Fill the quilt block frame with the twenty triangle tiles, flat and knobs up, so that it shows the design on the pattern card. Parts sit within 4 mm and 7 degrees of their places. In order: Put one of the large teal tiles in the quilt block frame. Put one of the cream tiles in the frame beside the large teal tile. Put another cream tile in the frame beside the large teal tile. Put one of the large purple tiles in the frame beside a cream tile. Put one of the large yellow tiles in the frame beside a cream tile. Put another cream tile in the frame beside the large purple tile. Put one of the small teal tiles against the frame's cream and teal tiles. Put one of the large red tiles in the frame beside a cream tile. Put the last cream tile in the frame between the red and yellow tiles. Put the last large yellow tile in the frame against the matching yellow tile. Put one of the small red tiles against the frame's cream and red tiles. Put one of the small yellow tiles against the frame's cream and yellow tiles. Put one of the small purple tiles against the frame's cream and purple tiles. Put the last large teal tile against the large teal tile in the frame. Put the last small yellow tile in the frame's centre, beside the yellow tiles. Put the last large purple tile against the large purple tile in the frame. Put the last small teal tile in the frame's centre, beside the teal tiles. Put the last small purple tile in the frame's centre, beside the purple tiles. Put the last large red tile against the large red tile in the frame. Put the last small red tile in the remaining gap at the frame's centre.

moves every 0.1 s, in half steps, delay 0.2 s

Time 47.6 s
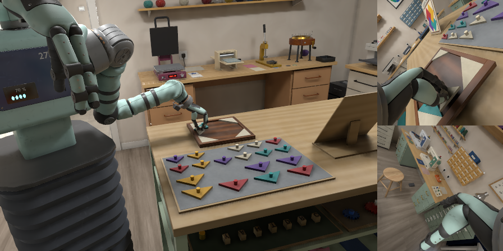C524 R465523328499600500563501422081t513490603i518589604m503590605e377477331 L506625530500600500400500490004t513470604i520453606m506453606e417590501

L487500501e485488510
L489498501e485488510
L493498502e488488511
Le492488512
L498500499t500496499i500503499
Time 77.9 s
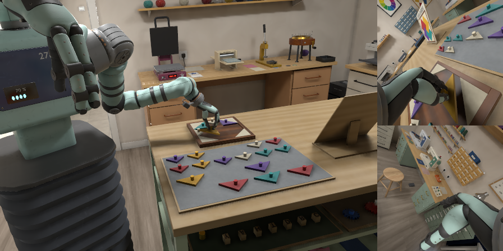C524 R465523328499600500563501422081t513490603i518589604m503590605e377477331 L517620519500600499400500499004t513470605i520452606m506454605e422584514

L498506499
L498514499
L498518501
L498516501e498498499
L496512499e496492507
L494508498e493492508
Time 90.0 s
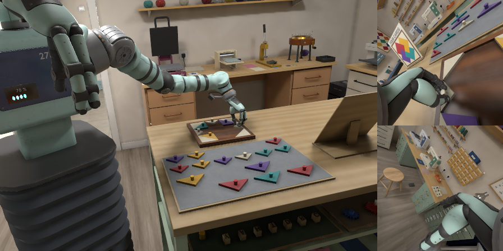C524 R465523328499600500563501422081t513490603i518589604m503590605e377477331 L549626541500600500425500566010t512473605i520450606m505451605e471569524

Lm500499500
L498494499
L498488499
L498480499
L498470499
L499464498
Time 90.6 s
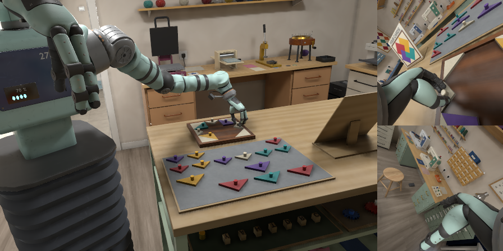C524 R465523328499600500563501422081t513490603i518589604m503590605e377477330 L549626541500600500425500566017t512476605i520446606m505446605e471569524

L504468487
L512474472
L523482455500504500500
L532488439501506498500t500501500i500499500m500498500
L541492424501506498500t500502500i500498500
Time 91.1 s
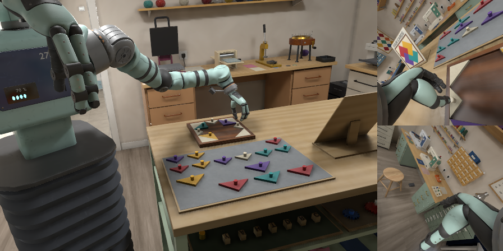C524 R465523328499600500563500422081t513490603i518589604m503590605e377477330 L551618536500600500426500567017t512476605i520446606m505446605e470568525

L545496415498506499500
L548496412498506499500
L548496412500506500500
L548496412500506500500
L548496412498506499500
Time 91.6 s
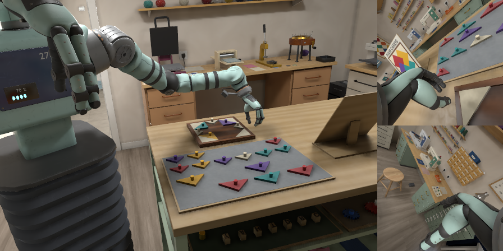C524 R465523328499600500563501422081t513490603i518589604m503590605e377477331 L562618517500600500429500571021t512477605i520444606m505444606e477570520

L548494412499508498500
L546496413499508498500
L541500424500506500500
L532504439500504500500
L521506456
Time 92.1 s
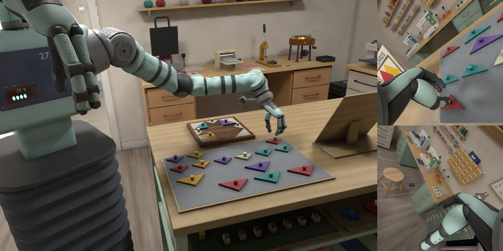C524 R465523328499600500563501422081t513490603i518589604m503590605e377477331 L576618492500600500434500575021t512478605i520444606m505444606e491570508

L512506472499502498500
L504504487
L499500498
hold
hold
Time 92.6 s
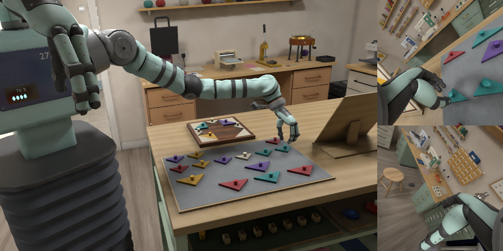C524 R465523328499600500563501422081t513490603i518589604m503590605e376477331 L583620481500600500436500577021t512478605i520444606m505444606e497569499

L494504498
L493514496
L495520496
L496520499t501498500i500502500m500501500
L496516501
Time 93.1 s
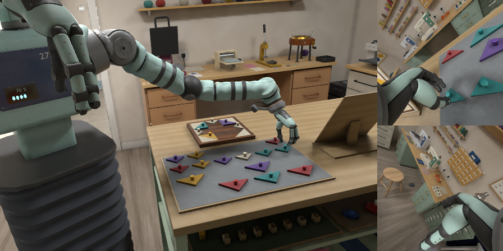C524 R465523328499600500563501422081t513490603i518589604m503590605e377477331 L582623481500600500436500577021t512478605i520444606m505444606e497570499

L496508501t500495500i500504500m500503500
L498502501t500493500i500506500m500506500
Li500507500
Lt500494500i500507500m500506500
Lt500494499i500507499m500506499
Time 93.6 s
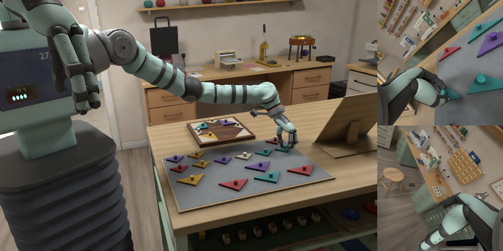C524 R465523328499600500563501422081t513490603i518589604m503590605e377477331 L582627481500600500436501577010t513472605i520449606m505449606e498571497

Lt500499499i500502499m500506499
Lt500495498i499504498m500501499
Lt501491497i499505498m500502498
Lt501492498i499504499m500500499
Lm500501499
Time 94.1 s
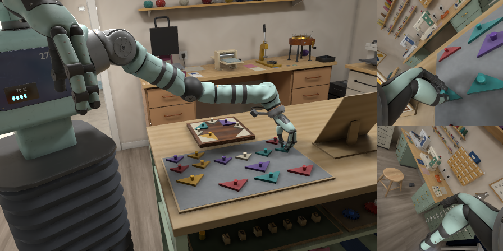C524 R465523328499600500563501422081t513490603i518589604m503590605e377477331 L582627481500600500436500577004t512470605i521454605m505453605e498571497

L496494499m500502499
L496484499t501494499
L493470502
L484462512
L469458522e472506533
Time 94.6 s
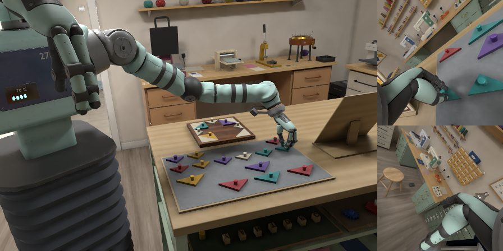C524 R465523328499600500563501422081t513490603i518589604m503590605e377477331 L582625481500600500436500577004t512469605i521453606m505452605e497571498

L450466536500500500500t501493498m500503499
L434480550i499505498
L418490560
L408496567
L404498572499500502500t502493498
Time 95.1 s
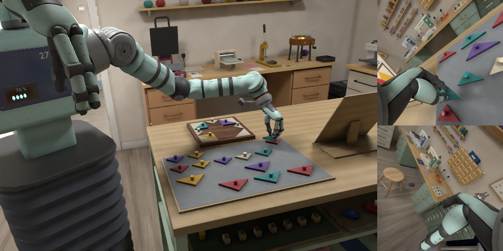C524 R465523328499600500563501422081t513490603i518589604m503590605e376477330 L570617490501600500436500577003t512469605i521454606m506452605e486573509

L404498572
L405498570e412502537
L405498570
L404498572499498502500
L404498572
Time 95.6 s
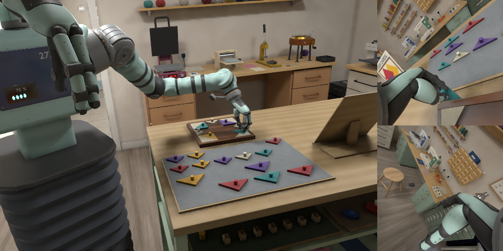C524 R465523328499600500563501422081t513490603i518589604m503590605e377477330 L545617509501600500436500576003t513469605i521454606m506452605e462574524

L404500572
L407500571e425490507
L417502564
L431506551
L450510536
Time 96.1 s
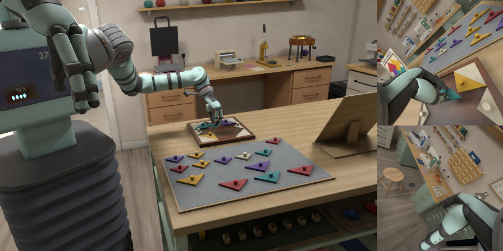C524 R465523328499600500563500422081t513490603i518589604m503590605e377477331 L517618530501600500435500576003t513469605i521454606m506452605e435571530

L469510522
L485506510
hold
hold
hold
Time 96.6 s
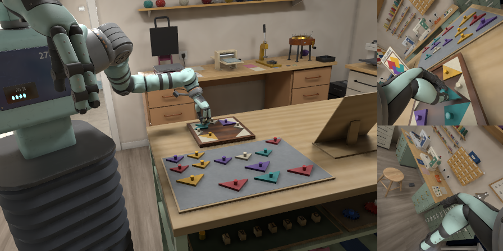C524 R465523328499600500563501422081t513490603i518589604m503590605e377477331 L510620536500600500435500576003t513469605i521454606m506452605e430570529

hold
hold
L501496498
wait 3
L499506498
L499516498500502500500
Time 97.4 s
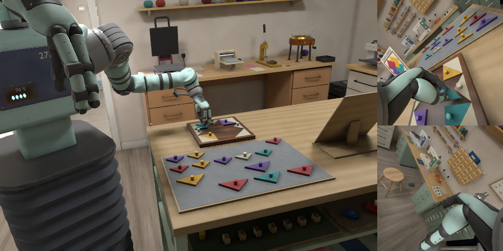C524 R465523328499600500563500422081t513490603i518589604m503590605e377477331 L510620536500600500435500576003t513469605i521454606m506452605e430570529

L498518499
L498516499
L498512499
L496508501
L489504501
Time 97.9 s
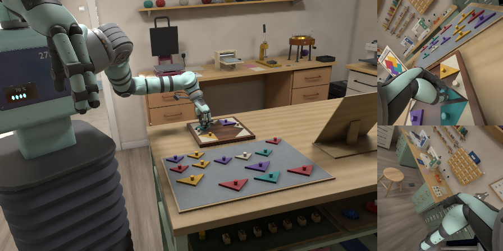C524 R465523328499600500563500422081t513490603i518589604m503590605e377477331 L510625536500600500435500576003t513469605i521454606m506452605e431572528

L487500501
L489498501
L492500500
hold
L498498499t501494498i499503499m500502499
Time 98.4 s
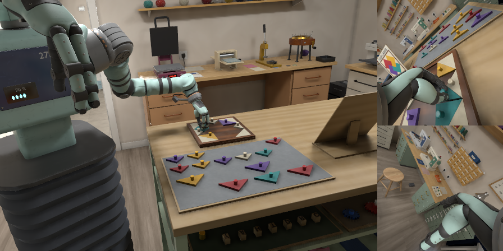C524 R465523328499600500563500422081t513490603i518589604m503590605e377477331 L508626536500600500435500576003t513469605i521454606m506452605e430572527

Lt500498500i500501500m500501500
Lt500501500i500499500m500499500
Lt500502500i500499500m500499500
Lt500502500i500498500m500498500
Lt500503500i500498500m500497500
Lt500507500i500494500m500494500
Lt500507499i499493499
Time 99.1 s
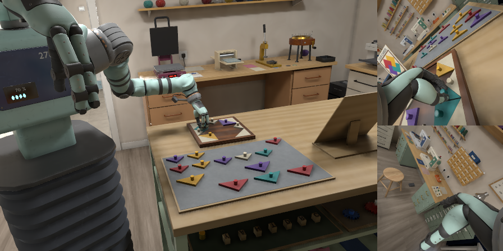C524 R465523328499600500563500422081t513490603i518589604m503590605e377477331 L508626536500600500435500576007t513470605i521452606m506450606e430572527

Lt500507499i499493499m500498500
Lt500502500i499496500
Li499500500
L498488499t500498500i500502500
L499478498i500502500
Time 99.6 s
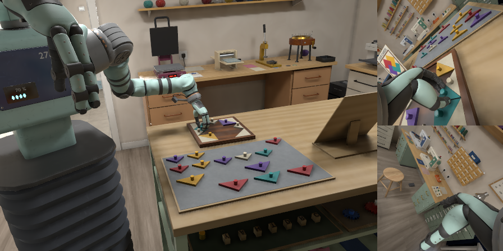C524 R465523328499600500563500422081t513490603i518589604m503590605e377477331 L508626536500600500435500576020t513477604i520444605m506446605e430572527

L499470498
L499466498
L501468484500506500500
L505474468500512500500e503498503
L509482446500520500500
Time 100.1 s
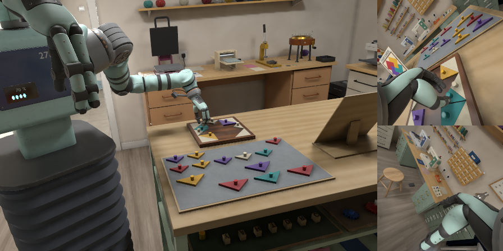C524 R465523328499600500563500422081t513490603i518589604m503590605e377477331 L508620536500600500436500577017t513476604i520446605m506446605e429570529

L513490425500528500500t500502500i500498500m500498500
L518494407498536499500
L519496397498540499500
L518496393500540500500e543514494
L518496393500540500500e551516490
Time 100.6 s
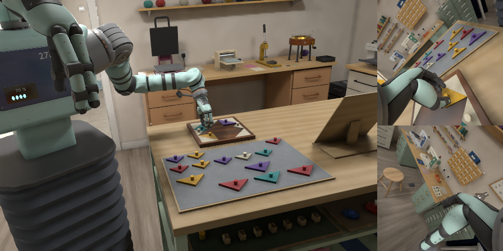C524 R465523328499600500563500422081t513490603i518589604m503590605e377477331 L512617517500600500458500591020t513477604i520444605m506444605e432570530

L518496393498540499500e559514490
L518496393498540499500e566514488
L518498393500540500500e574514482
L520496393500540500500e580512475
L520496393498540501500e582510468
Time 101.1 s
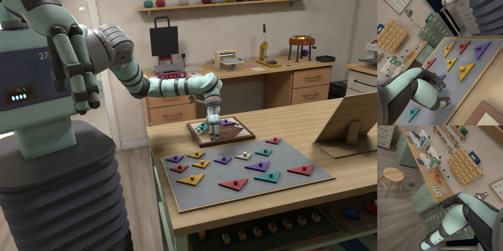C524 R465523328499600500563501422081t513490603i518589604m503590605e377477331 L518617487500600500495500600021t512478604i520444605m506444605e447574527

L518496393498540501500e586510460
L518496395498540499500e587510452
L518496395498540499500e585510443
L518496395500540500500e584506433
L517496397501538498500e580504423
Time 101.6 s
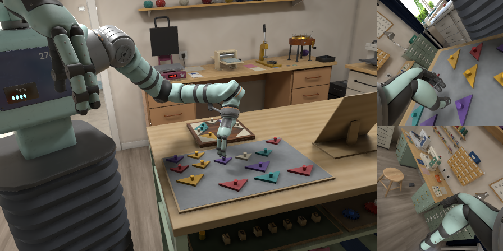C524 R465523328499600500563501422081t513490603i518589604m503590605e377477331 L524618455500600500537500593021t512478604i520444605m506444605e475577514

L516500409499534498500e565504425
L512504422498528499500e552506430
L507506446498520499500
L503506468498512499500
L500502485499506498500
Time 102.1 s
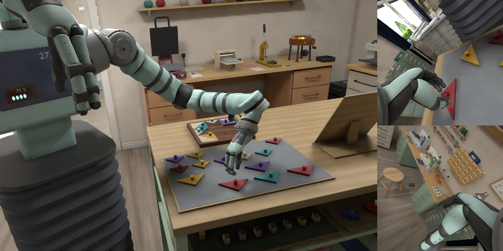C524 R465523328499600500563501422081t513490603i518589604m503590605e377477331 L529619432500600500562500579021t512478604i520444605m506444605e490578498

hold
L498496501500500500500
hold
hold
L494508498
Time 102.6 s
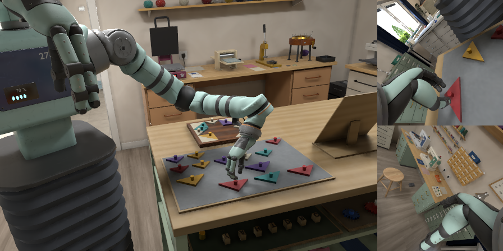C524 R465523328499600500563501422081t513490603i518589604m503590605e377477331 L529620430500600500565500576021t512478604i520444605m506444605e493578493

L490518497
L492522498
L496520499t500498500i500502500m500501500
L498516501t500496499i500501500m500502499
L498510501t500498500i500501500m500503500
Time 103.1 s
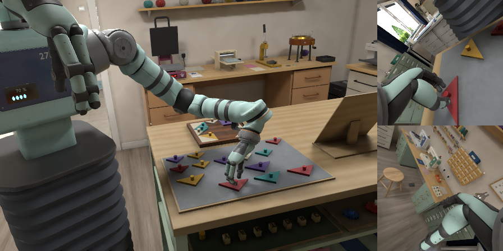C524 R465523328499600500563501422081t513490603i518589604m503590605e377477331 L528625429500600500565500576021t512478604i520444605m506444605e491580492

Lt500496500i500504500m500505500
L498498499
Lt500496500i500505500m500505500
Lt500496500i500505500m500505500
Lt500496500i500505500m500505500
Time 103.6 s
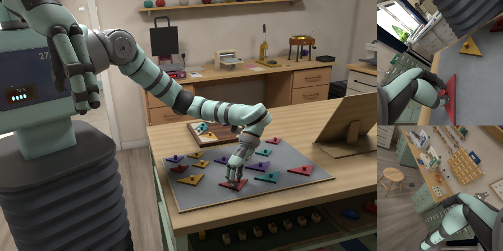C524 R465523328499600500563501422081t513490603i518589604m503590605e377477331 L528627429500600500565500576011t513473604i520449605m506450605e490581491

Lt500501500i500505500m500505500
Lt500501500i500504500m500505500
Lt500495499i499502499m500501499
Lt501492498
Lt501490498i499502499m499501499
Lt501492498
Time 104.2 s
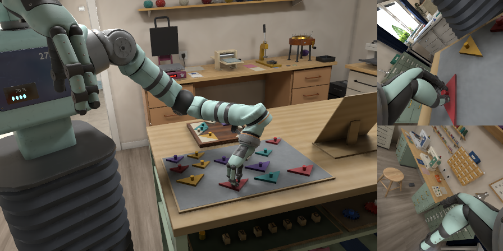C524 R465523328499600500563501422081t513490603i518589604m503590605e377477331 L528627429500600500565500576005t513471604i520453605m506455605e490581491

L496496501
L496486499
L498472501500498500500
L497462510500490500500t500494498i499505498
L499458518500478500500
L501466532500462500500e474500538
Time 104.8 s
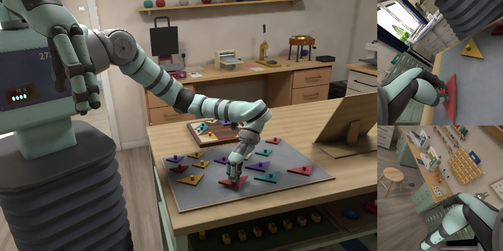C524 R465523328499600500563501422081t513490603i518589604m503590605e377477331 L528623429500600500564500577003t513470604i520452606m505456605e491580493

L502478542498450499500
L503488553498438499500
L506494560500430500500
L505498562500428500500e428516540
L506498560500428500500e425518530
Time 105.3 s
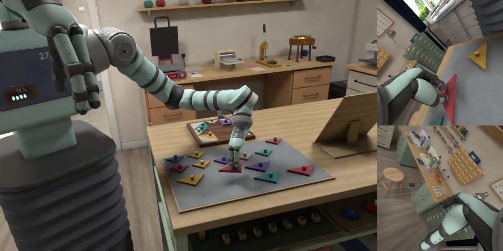C524 R465523328499600500563501422081t513490603i518589604m503590605e377477331 L530617442500600500516500599003t512470604i520453605m505456605e479580508

L508498560500426500500e426516525
L506498560501426498500e429516517
L505498562501426498500e431516509
L505496562501426498500e437516501
L505496562500426500500e445518490
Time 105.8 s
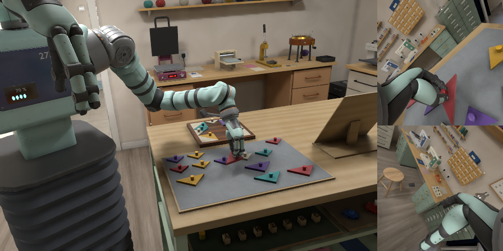C524 R465523328499600500563501422081t513490603i518589604m503590605e377477331 L532617459500600500448500585003t512470604i520453605m505456605e459585514

L506498560500428500500e451522482
L508498560502428499500e458524471
L506498560502426499500e466526465
L506496560500426500500e475528457
L506496560500426500500
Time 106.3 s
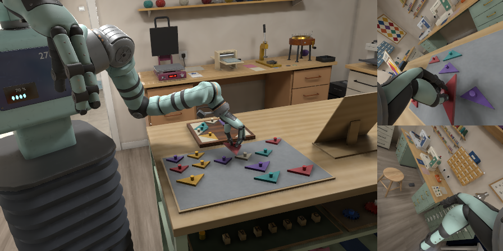C524 R465523328499600500563501422081t513490603i518589604m503590605e377477331 L535617475500600500407500538003t512470604i520453605m505456605e448589510

L506498560502426499500
L506498558502426501500e507518460
L506498558502426501500e518512472
L508498560502426501500e528516460
L508498560502426501500e536516456
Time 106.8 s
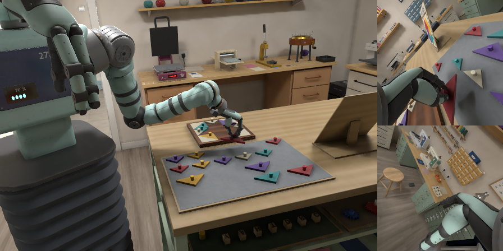C524 R465523328499600500563501422081t513490603i518589604m503590605e377477331 L537617492500600499405500469003t512470604i520453605m505456605e445595499

L506496558502426501500e544512455
L506496558502426501500e554510449
L506496558502426501500t502495499e561506447
L508496559502426501500e568498451
L506498558502428501500e572490458
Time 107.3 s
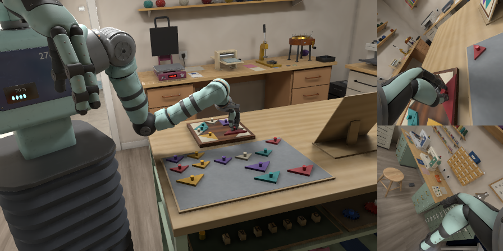C524 R465523328499600500563501422081t513490603i518589604m503590605e377477331 L539617511501600499455499411003t512470604i520453605m505456605e458599486

L506502550501436502500e567484469
L505506541501446502500
L502506528502462501500
L502506515502478501500
L500502506500490500500
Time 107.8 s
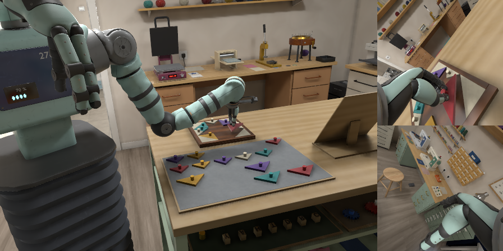C524 R465523328499600500563501422081t513490603i518589604m503590605e377477331 L541619523500600499506499400003t513470605i520453605m505456605e472596479

hold
hold
L497506497502498501500
L497516497500496500500
L499518498500496500500
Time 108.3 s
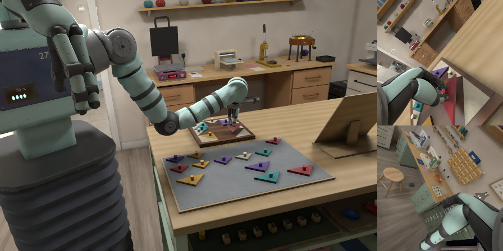C524 R465523328499600500563501422081t513490603i518589604m503590605e377477331 L541620525500600500513500401003t513470605i520453605m505456605e475595478

L498518499
L498512499
L500508500
L504504499
L507498498
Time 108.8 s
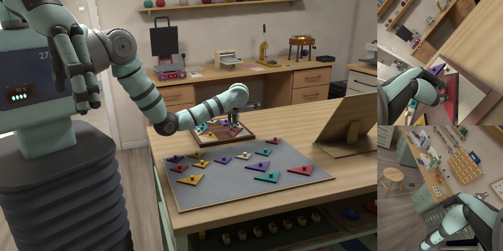C524 R465523328499600500563501422081t513490603i518589604m503590605e377477331 L542626524500600500516500401003t513470605i520453605m505456605e475595478

L505498497
L502500499
hold
Lt501496499i499504499m501500500
Lt500499500i500501500m500501500
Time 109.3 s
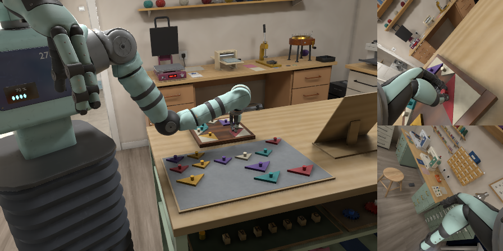C524 R465523328499600500563501422081t513490603i518589604m503590605e377477331 L543626524500600500516500401003t512470605i520453605m505456605e476594478

Lt500501500i500499500m500499500
Lt500501500i500499500
Lt500502500i500498500m500498500
Lt500503500i500497500m500497500
Lt500505500i500494500m500492500
Lt500503500i500496500m500492500
hold
